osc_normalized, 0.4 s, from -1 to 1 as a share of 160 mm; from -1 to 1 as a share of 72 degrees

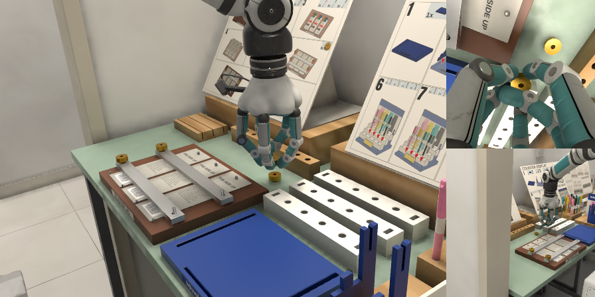R 614 -258 74, 0 1 -100, 85 -53 -1, 17, tips 0 -18 146, 17 -5 148, -9 -11 122, -11 14 148, -18 -5 146. Base. Camera 205 -822 392, 45 81 -39, 85 -52 -9

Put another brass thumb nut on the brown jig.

[-0.168, 0.015, -0.001, 0.007, 0.004, 0.614, 0.97, 0.000, 0.000, 0.000, 0.000, 0.000, 0.000, 0.000, 0.000, 0.000, 0.000, 0.000, 0.000, 0.000, 0.000, 0.000, 0.000, 0.000, 0.000]
